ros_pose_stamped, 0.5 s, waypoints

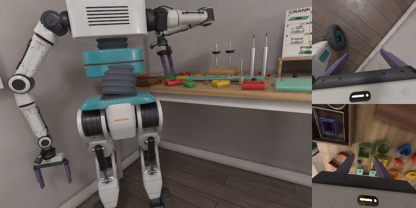R 280 -344 889, -16 -16 -97, 71 -71 0, 73. L 40 401 361, 0 0 -100, 0 100 0, 128. Base. Camera -868 -26 988, 95 -17 -26, -20 -98 -7
right_pose: {position: {x: 0.2799, y: -0.3437, z: 0.8893}, orientation: {x: 0.917, y: 0.381, z: -0.106, w: 0.042}}
right_gripper: {position: 0.0732}
left_pose: {position: {x: 0.0404, y: 0.4009, z: 0.3608}, orientation: {x: -0.001, y: 1.000, z: 0.000, w: 0.000}}
left_gripper: {position: 0.1280}
base: {forward: 0.0000, left: 0.0000, turn_left: 0.000}

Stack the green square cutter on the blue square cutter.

right_pose: {position: {x: 0.2800, y: -0.3422, z: 0.8492}, orientation: {x: 0.918, y: 0.381, z: -0.106, w: 0.043}}
left_pose: {position: {x: 0.0404, y: 0.4006, z: 0.3607}, orientation: {x: -0.001, y: 1.000, z: 0.000, w: 0.000}}
base: {forward: -0.0001, left: 0.0000, turn_left: 0.000}
